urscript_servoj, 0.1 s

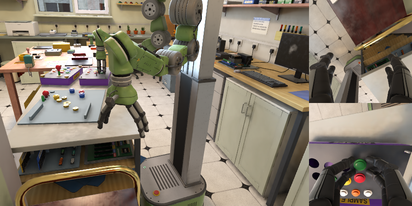R joints 42 -19 65 66 122 145 2, 369 -461 68, 0 0 -100, 22 98 0, 24, tips 18 -20 147, 18 20 147, -18 20 147, -18 -20 147. L joints 38 -12 81 46 117 152 -139, 417 462 138, 0 0 -100, 79 -62 0, 126, tips 18 74 147, 18 -74 147, -18 -74 147, -18 74 147. Torso joints 755. Base. Camera 536 1050 494, -33 -85 -41, -94 34 3
servoj([0.7407, -0.3254, 1.1281, 1.1455, 2.1287, 2.5349, 0.0416]) # right
rq_move(206) # right
set_thumb([0.018, -0.020, 0.147]) # right
set_index([0.018, 0.020, 0.147]) # right
set_middle([-0.018, 0.020, 0.147]) # right
set_ring([-0.018, -0.020, 0.147]) # right
servoj([0.6689, -0.2139, 1.4072, 0.7987, 2.0414, 2.6445, -2.4337]) # left
rq_move(0) # left
set_thumb([0.018, 0.074, 0.147]) # left
set_index([0.018, -0.074, 0.147]) # left
set_middle([-0.018, -0.074, 0.147]) # left
set_ring([-0.018, 0.074, 0.147]) # left
set_torso([0.755])
set_base([0.000, 0.000, 0.0000])

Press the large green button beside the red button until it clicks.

servoj([0.7369, -0.3216, 1.1357, 1.1378, 2.1218, 2.5433, 0.0386]) # right
set_base([0.000, 0.000, 0.0003])
